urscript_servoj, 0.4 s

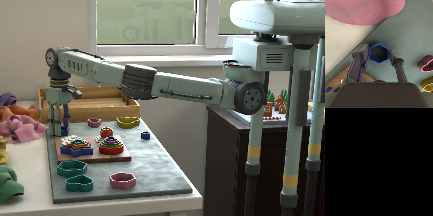R joints -16 101 89 75 -100 -94 -19, 789 -229 38, 0 0 -100, -65 -76 0, 50. Torso joints 619. Base. Camera 872 1527 547, -24 -94 -24, -97 24 2
servoj([-0.2753, 1.7581, 1.5537, 1.3037, -1.7457, -1.6360, -0.3268])
rq_move(149)
set_torso([0.619])
set_base([0.000, 0.000, 0.0000])

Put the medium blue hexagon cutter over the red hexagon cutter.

servoj([-0.2745, 1.7666, 1.5438, 1.2989, -1.7508, -1.6473, -0.3253])
rq_move(162)
